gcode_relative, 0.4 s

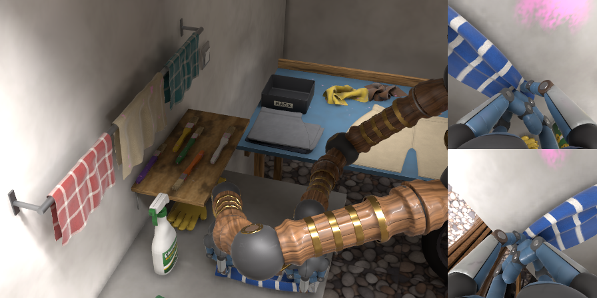R 418 136 938, 0 0 -100, 22 -98 0, 0, tips 0 -2 172, -27 0 110, 0 16 181, 15 0 140. L 647 136 939, 0 0 -100, -5 100 0, 0, tips 0 7 176, -27 0 110, -1 -13 180, 12 0 140. Base. Camera 279 1205 2206, 27 -76 -59, -95 -32 -1

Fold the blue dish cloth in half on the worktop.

T2 G91 G1 X0.0 Y0.0 Z0.0 A0.0 B0.0 C0.0 S22.9
T2 M100 (thumb) 0.0 23.7 6.6
T2 M100 (middle) 0.1 -15.5 3.2
